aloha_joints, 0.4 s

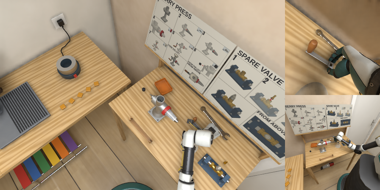R joints 25 12 89 -12 -83 40, 545 -375 866, 1 1 -100, 73 -69 0, 22, tips 15 27 125, 24 63 126, 6 65 125, -10 40 66, -22 39 60. Torso joints 348. Base. Camera 183 -70 1968, 45 6 -89, 12 -99 0
[0.436, 0.212, 1.558, -0.207, -1.453, 0.700, 0.23, 0.015, 0.027, 0.125, 0.024, 0.063, 0.126, 0.006, 0.065, 0.125, -0.010, 0.040, 0.066, -0.022, 0.039, 0.060, 0.348, 0.000, 0.000, 0.000]

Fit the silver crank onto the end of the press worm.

[0.446, 0.209, 1.575, -0.219, -1.487, 0.690, 0.05, 0.015, 0.033, 0.123, 0.024, 0.058, 0.125, 0.006, 0.060, 0.125, -0.010, 0.040, 0.066, -0.021, 0.039, 0.060, 0.348, 0.000, 0.000, 0.000]
